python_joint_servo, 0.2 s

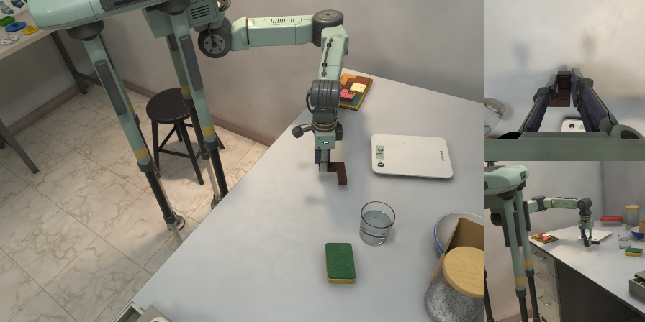R joints 23 90 88 105 -90 -92 -101, 356 -481 62, 0 -1 -100, 44 90 0, 24. Torso joints 614. Base. Camera -55 -1129 872, 18 68 -71, 92 -37 -12
arm.servo_j([0.395, 1.571, 1.531, 1.824, -1.576, -1.607, -1.768])
arm.gripper.move(0.024)
torso.move(0.614)
base.move(0.000, 0.000, 0.000)

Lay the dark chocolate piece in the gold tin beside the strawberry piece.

arm.servo_j([0.272, 1.616, 1.484, 1.887, -1.636, -1.635, -1.483])
arm.gripper.move(0.019)
